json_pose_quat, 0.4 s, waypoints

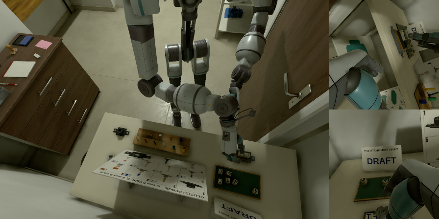R 591 140 76, 35 49 -80, 80 -60 -1, 13, tips 22 35 153, 23 81 155, 9 54 93. L 327 121 14, 36 -92 -15, -79 -38 47, 119, tips 21 14 152, 30 -130 154, 6 -130 154. Base. Camera 725 -146 890, -46 -4 -89, 10 99 -10
{"right": {"position": [0.591, 0.140, 0.076], "rotation": [0.147, -0.848, -0.425, -0.282], "gripper": 0.013, "thumb": [0.022, 0.035, 0.153], "index": [0.023, 0.081, 0.155], "middle": [0.009, 0.054, 0.093]}, "left": {"position": [0.327, 0.121, 0.014], "rotation": [0.491, 0.711, -0.260, 0.431], "gripper": 0.119, "thumb": [0.021, 0.014, 0.152], "index": [0.030, -0.130, 0.154], "middle": [0.006, -0.130, 0.154]}, "base": [0.000, 0.000, 0.000]}

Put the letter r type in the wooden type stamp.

{"right": {"position": [0.661, 0.077, 0.059], "rotation": [0.099, -0.902, -0.304, -0.290], "thumb": [0.022, 0.034, 0.153], "middle": [0.009, 0.054, 0.092]}, "left": {"thumb": [0.021, 0.013, 0.152]}}
